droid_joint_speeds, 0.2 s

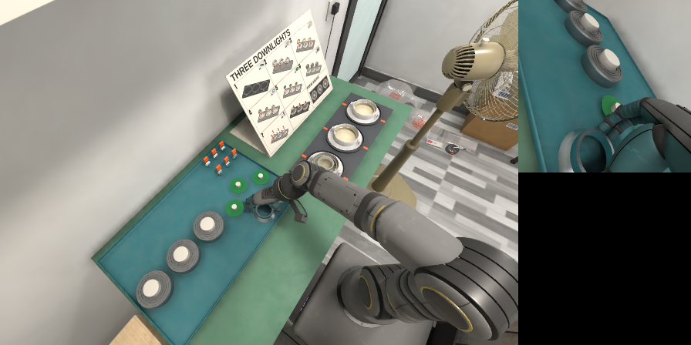R joints 50 -9 32 132 52 41 -84, 407 -16 27, 0 0 -100, 87 50 0, 55, tips 13 5 105, 20 73 106, 5 72 105. Torso joints 479. Base. Camera 234 185 688, 34 -38 -86, -80 -60 -5

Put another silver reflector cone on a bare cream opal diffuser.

[0.00, 0.00, 0.00, 0.00, 0.00, 0.00, 0.00, 0.41, 0.001, 0.010, 0.000, 0.000, -0.012, 0.000, 0.000, -0.015, 0.000, 0.000, 0.000, 0.000, 0.00]
